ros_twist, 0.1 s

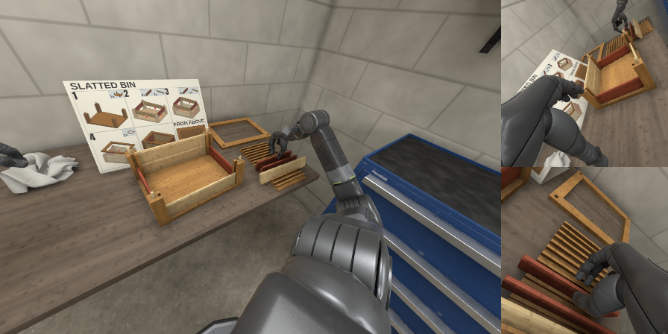R 329 -635 69, 0 0 -100, 94 -34 0, 16, tips 15 31 125, 24 62 125, 6 62 125, -10 40 66, -21 39 59. L 578 21 213, 1 -35 -94, -2 94 -35, 96, tips 15 12 123, 21 -106 124, 4 -106 125, -13 -107 122, -28 -104 102. Base. Head -54 36. Camera 124 -74 476, 37 -66 -65, -80 -58 13

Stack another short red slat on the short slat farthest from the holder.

right_twist: {linear: {x: 0.002, y: -0.001, z: -0.026}, angular: {x: 0.00, y: 0.00, z: 0.00}}
right_gripper: {position: 0.016}
right_thumb: {thumb_x: 0.000, thumb_y: 0.000, thumb_z: 0.000}
right_index: {index_x: 0.000, index_y: 0.000, index_z: 0.000}
right_middle: {middle_x: 0.000, middle_y: 0.000, middle_z: 0.000}
right_ring: {ring_x: 0.000, ring_y: 0.000, ring_z: 0.000}
right_little: {little_x: 0.000, little_y: 0.000, little_z: 0.000}
left_twist: {linear: {x: 0.000, y: 0.000, z: 0.000}, angular: {x: 0.00, y: 0.00, z: 0.00}}
left_gripper: {position: 0.096}
left_thumb: {thumb_x: 0.000, thumb_y: 0.000, thumb_z: 0.000}
left_index: {index_x: 0.000, index_y: 0.000, index_z: 0.000}
left_middle: {middle_x: 0.000, middle_y: 0.000, middle_z: 0.000}
left_ring: {ring_x: 0.000, ring_y: 0.000, ring_z: 0.000}
left_little: {little_x: 0.000, little_y: 0.000, little_z: 0.000}
cmd_vel: {linear: {x: 0.000, y: 0.000}, angular: {z: 0.00}}
head: {pan: 0.00, tilt: 0.00}
